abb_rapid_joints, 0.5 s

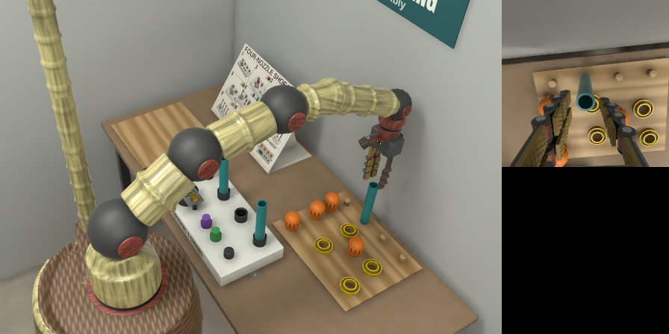R joints -16 57 14 43 0 65 6, 813 220 959, -1 0 -100, 17 -98 0, 40. Torso joints 295. Base. Camera 27 -809 2144, 25 68 -69, 95 -31 4
MoveAbsJ [-15.7,57.5,14.2,42.9,-0.1,65.5,5.7], vmax, fine, tool0;
g_MoveTo 40.5;
Set_torso [294.9];
Set_base [0.0,0.0,0.0];

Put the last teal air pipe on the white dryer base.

MoveAbsJ [-15.5,59.4,15.2,42.7,0.4,62.6,5.4], vmax, fine, tool0;
g_MoveTo 25.5;
Set_base [0.1,0.0,0.0];
